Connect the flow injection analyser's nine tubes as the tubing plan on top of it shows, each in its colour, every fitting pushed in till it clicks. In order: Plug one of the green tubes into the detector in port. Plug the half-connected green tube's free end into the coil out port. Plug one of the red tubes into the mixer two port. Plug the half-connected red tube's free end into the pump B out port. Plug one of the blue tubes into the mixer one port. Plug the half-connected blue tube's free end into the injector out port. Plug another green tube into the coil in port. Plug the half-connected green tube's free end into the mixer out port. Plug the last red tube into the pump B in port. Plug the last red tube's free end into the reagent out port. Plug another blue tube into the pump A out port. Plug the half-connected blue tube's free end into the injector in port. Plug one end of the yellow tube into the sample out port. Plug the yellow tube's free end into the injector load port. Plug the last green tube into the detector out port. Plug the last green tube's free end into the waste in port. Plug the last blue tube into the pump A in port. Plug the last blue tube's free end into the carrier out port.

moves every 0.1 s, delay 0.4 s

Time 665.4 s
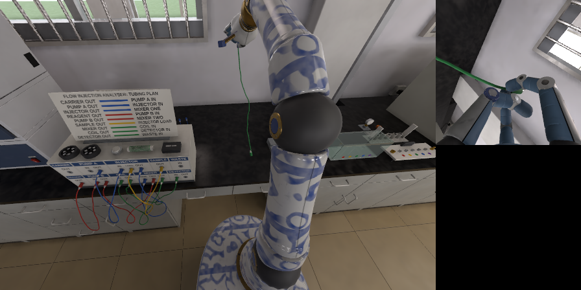C547 R521541425488553584492415552014t500528602i507500629m491499629e537540298 E495547

hold
hold
hold
hold
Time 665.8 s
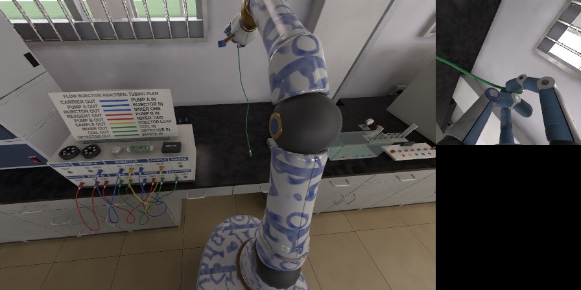C547 R521541425488553584492415552014t500528603i507500629m491499629e537540298 E495547

hold
hold
hold
hold
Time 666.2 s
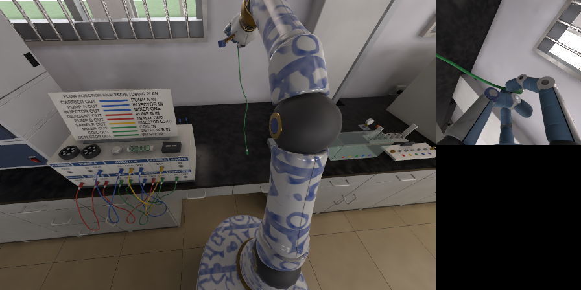C547 R521541425488553584492415552014t500528602i507500629m491499629e537540298 E495547

hold
hold
hold
hold
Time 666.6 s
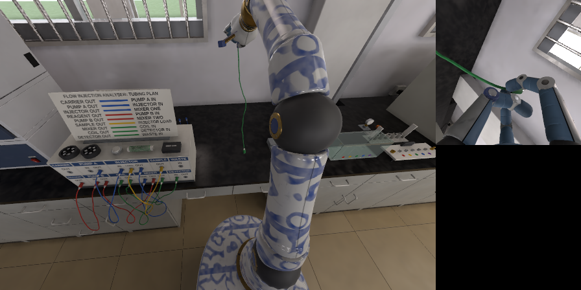C547 R521541425488553584492415552014t500528602i507500629m491499629e537540298 E495547

hold
hold
hold
hold
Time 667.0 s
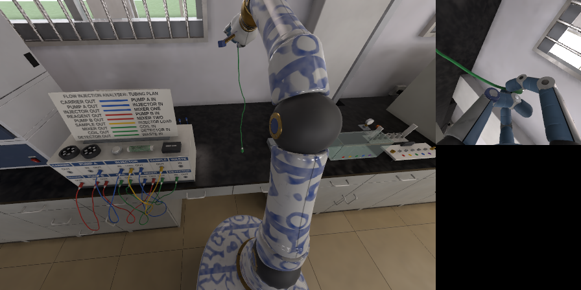C547 R521541425488553584492415552014t500528602i507500629m491499629e537540298 E495547

hold
hold
hold
hold
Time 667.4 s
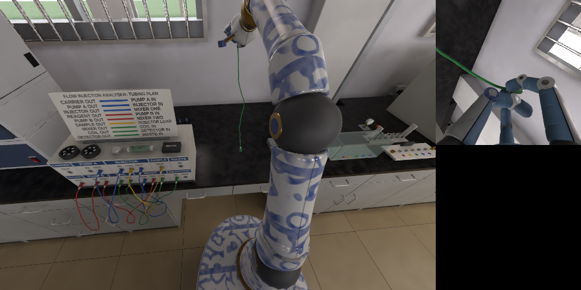C547 R521541425488553584492415552014t500528602i507500629m491499629e537540298 E495547

hold
hold
hold
hold
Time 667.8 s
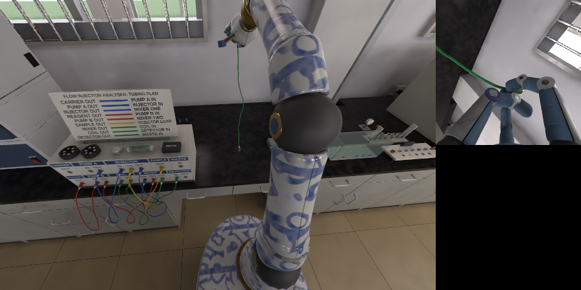C547 R521541425488553584492415552014t500528603i507500629m491499629e537540298 E495547

hold
hold
hold
hold
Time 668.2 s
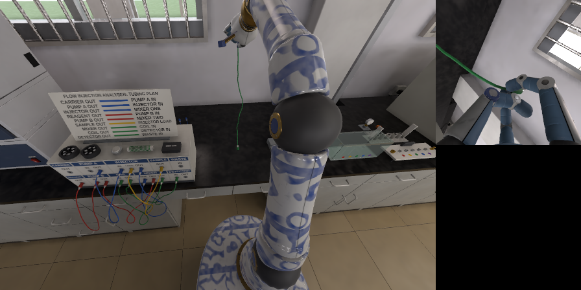C547 R521541425488553584492415552014t500528602i507500629m491499629e537540298 E495547

hold
hold
hold
hold
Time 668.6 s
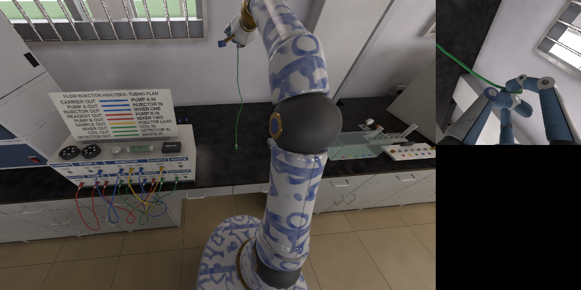C547 R521541425488553584492415552014t500528602i507500629m491499629e537540298 E495547

hold
hold
hold
hold
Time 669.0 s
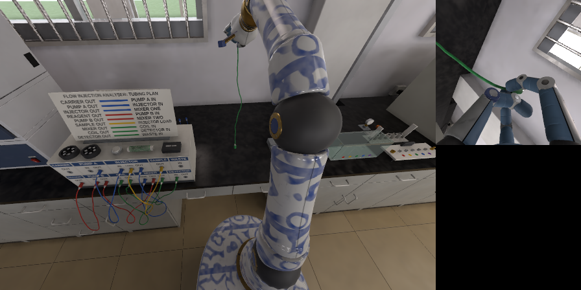C547 R521541425488553584492415552014t500528602i507500629m491499629e537540298 E495547

hold
hold
hold
hold
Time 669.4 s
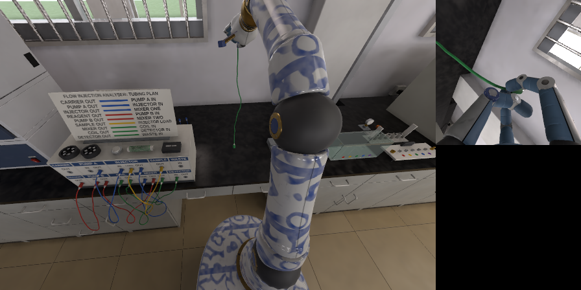C547 R521541425488553584492415552014t500528602i507500629m491499629e537540298 E495547

hold
hold
hold
hold
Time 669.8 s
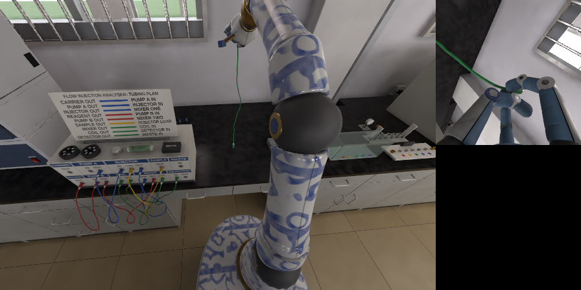C547 R521541425488553584492415552014t500528603i507500629m491499629e537540298 E495547

hold
hold
hold
hold
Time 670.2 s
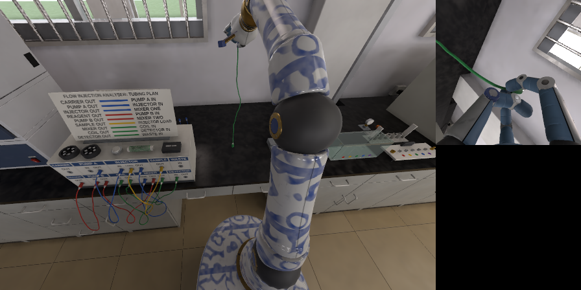C547 R521541425488553584492415552014t500528602i507500629m491499629e537540298 E495547

hold
hold
hold
hold
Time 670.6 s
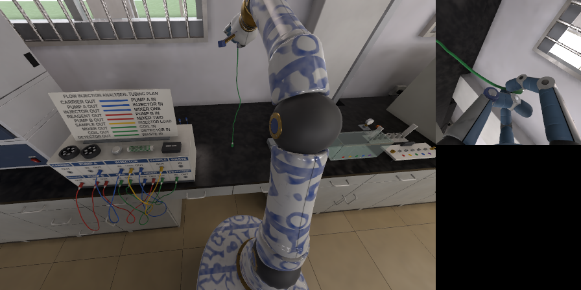C547 R521541425488553584492415552014t500528602i507500629m491499629e537540298 E495547

hold
hold
hold
hold
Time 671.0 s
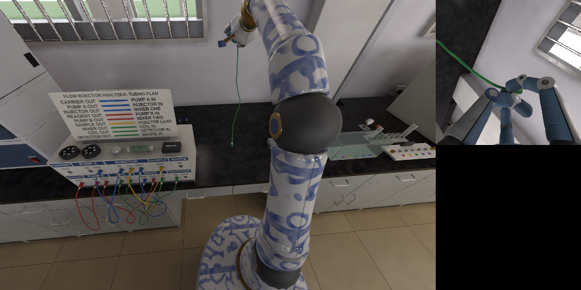C547 R521541425488553584492415552014t500528602i507500629m491499629e537540298 E495547

hold
hold
hold
hold
hold
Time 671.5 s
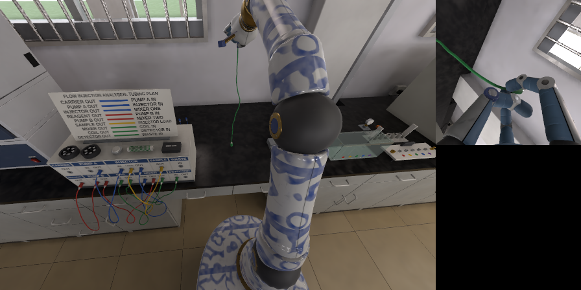C547 R521541425488553584492415552014t500528602i507500629m491499629e537540298 E495547

hold
hold
R501510497498500500500
R501521495496500499500
R500526493495500499500
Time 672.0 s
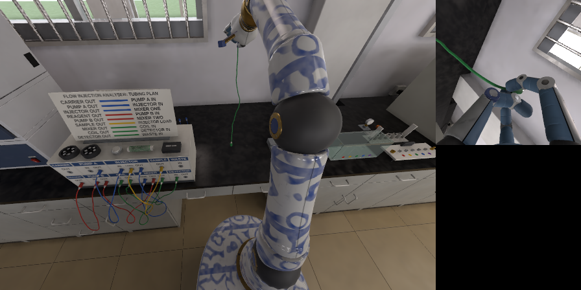C547 R521541425488553584492415552014t500528602i507500629m491499629e537540298 E495547

R500526491495500500500
R500525489495500500500
R500524486494500499500
R499523480493499499500
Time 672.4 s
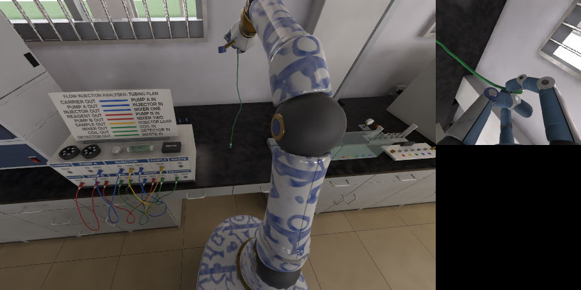C547 R521547424488556582492417555014t500528602i507500629m491499629e537539297 E495547

R498523474492499499500
R497522466491498498500
R495521463490498498500
R495520461490498499500
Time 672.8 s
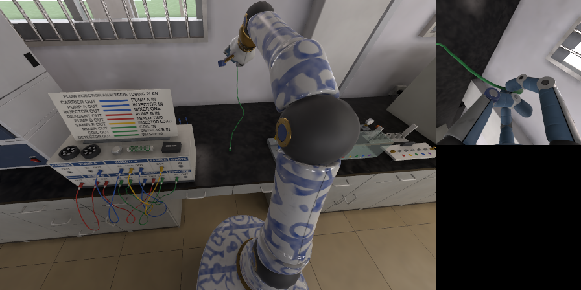C547 R521556419489561578491421560014t500528603i507500629m491499629e537538292 E495547

R495521461489498499500
R494522462490498498500
R492523463490498498500
R490525464491499498500
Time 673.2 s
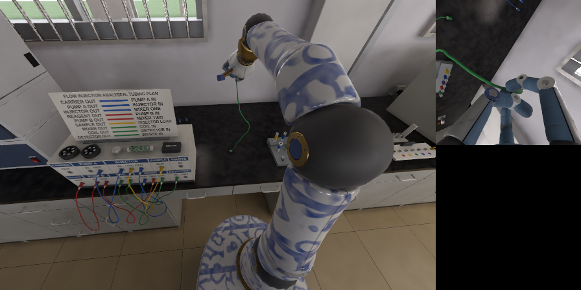C547 R519568404488571569488430570014t500528602i507500629m491499629e537535282 E495547

R489526466492499499500
R489527467492499499500
R488527467492499498500
R488527467492499498500
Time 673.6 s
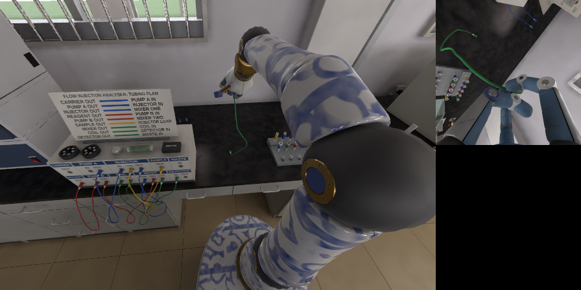C547 R517578387488580559484440578014t500528603i507500629m491499629e537534272 E495547

R488528467492499499500
R488528467493499499500
R487528468494499499500
R484528470495500499500
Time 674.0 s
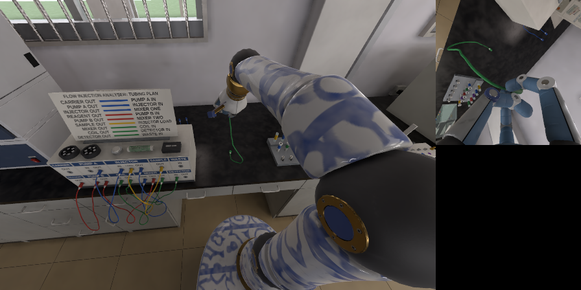C547 R512590373490586551482448584014t500528602i507500629m491499629e538533263 E495547

R481529473496501499500
R478529475498501500500
R475530476500501501500
R475530477500502500500
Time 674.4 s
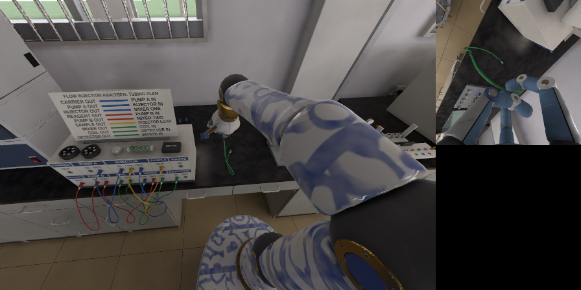C547 R506602359491590543480456588014t500528602i507500629m491499629e538534257 E495547

R475529478500502500500
R475530479501502501500
R474531480501502501500
R474532484501503501500
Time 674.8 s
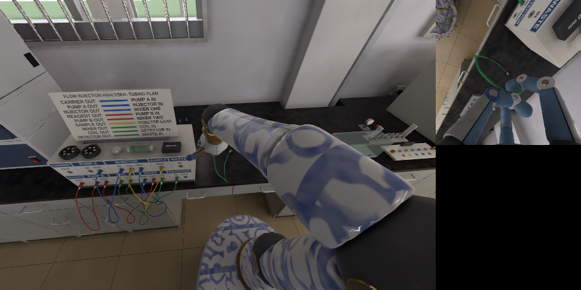C547 R496615348492590542482457589014t500528603i507500629m491499629e538534253 E495547

R475533490502503501500
R475536495502503501500
R474537499502503501500
R474538501502504501500e485509563
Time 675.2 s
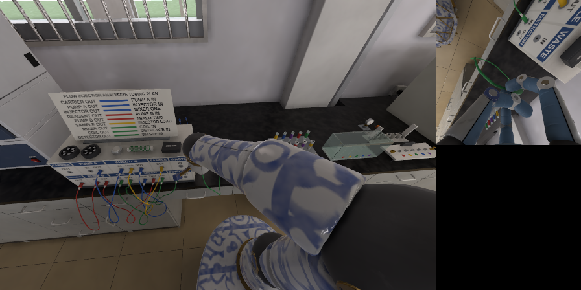C547 R486628340494590543485456589014t500528602i507500629m491499629e535534256 E495547

R474537502503504501500e478514559
R477533501503503501500
R482527501503502501500
R490516501
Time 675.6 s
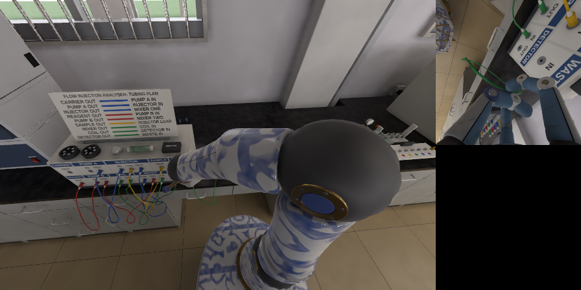C547 R476642338495589546489454588014t500528602i507500629m491499629e531534274 E495547

hold
hold
hold
hold
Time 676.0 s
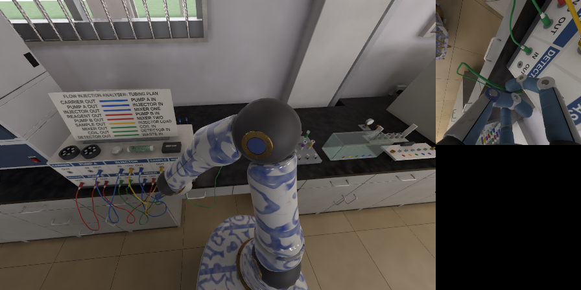C547 R466657338497587549494451587014t500528602i507500629m491499629e521541294 E495547

hold
hold
R501500501
hold
hold
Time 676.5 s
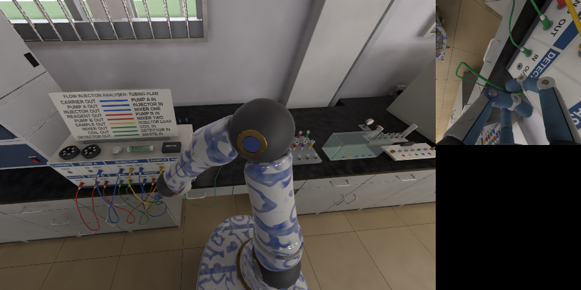C547 R466657338496587550494450586014t500528602i507500629m491499629e520541296 E495547

R500499500
hold
R498504502
R495512505499499500500
R492520508498497499500
